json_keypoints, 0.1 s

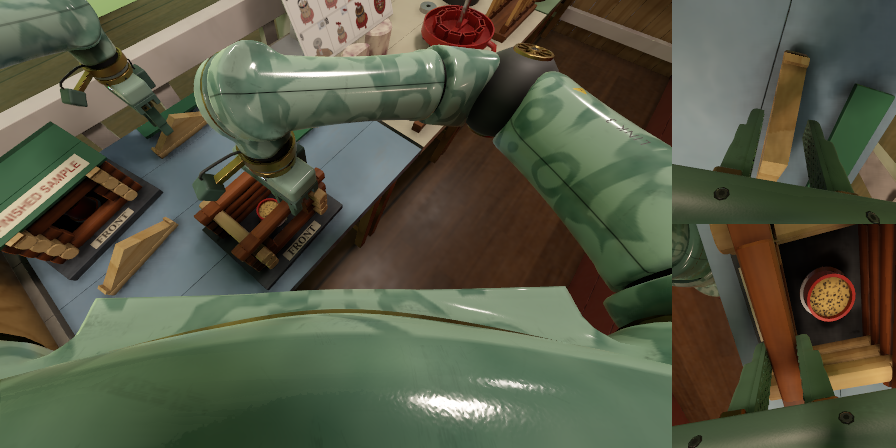R 330 76 959, -1 0 -100, 64 77 0, 23. L 573 402 907, 0 0 -100, 63 78 0, 36. Base. Camera 134 -1 1325, 39 -1 -92, -2 -100 0
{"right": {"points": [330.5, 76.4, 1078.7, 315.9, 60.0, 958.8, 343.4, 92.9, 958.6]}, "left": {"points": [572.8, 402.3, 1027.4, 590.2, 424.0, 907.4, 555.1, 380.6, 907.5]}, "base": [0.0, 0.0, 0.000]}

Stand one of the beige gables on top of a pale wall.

{"right": {"points": [330.3, 76.0, 1067.9, 323.2, 68.4, 948.0, 336.0, 83.7, 947.9]}, "left": {"points": [572.9, 401.7, 1005.5, 590.6, 423.5, 885.6, 555.5, 380.0, 885.5]}, "base": [0.0, 0.2, 0.000]}
